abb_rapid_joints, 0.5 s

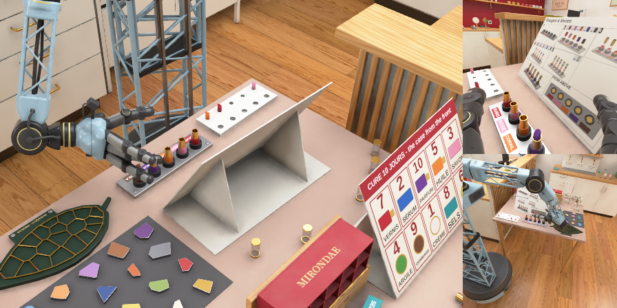R joints 73 87 7 64 -133 -96 117, 480 -487 996, 53 83 -15, 84 -54 0, 152, tips 0 -91 176, 30 124 157, 0 90 178, -30 125 157. Torso joints 787. Base. Camera 1425 -1145 1982, -52 52 -68, 69 72 2
MoveAbsJ [73.5,86.7,7.5,63.7,-133.0,-96.1,116.9], vmax, fine, tool0;
g_MoveTo 152.3;
Set_thumb [0.0,-90.7,176.4];
Set_index [30.3,124.4,157.1];
Set_middle [0.0,90.0,178.3];
Set_ring [-30.3,124.7,157.0];
Set_torso [787.0];
Set_base [0.0,0.0,0.0];

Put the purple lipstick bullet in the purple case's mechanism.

MoveAbsJ [63.9,85.1,2.5,54.5,-147.9,-100.8,112.2], vmax, fine, tool0;
g_MoveTo 124.1;
Set_thumb [0.0,-74.8,176.3];
Set_index [30.3,123.8,157.8];
Set_middle [0.0,70.5,178.5];
Set_ring [-30.3,124.8,157.3];
Set_torso [788.7];
Set_base [-0.1,0.0,0.0];
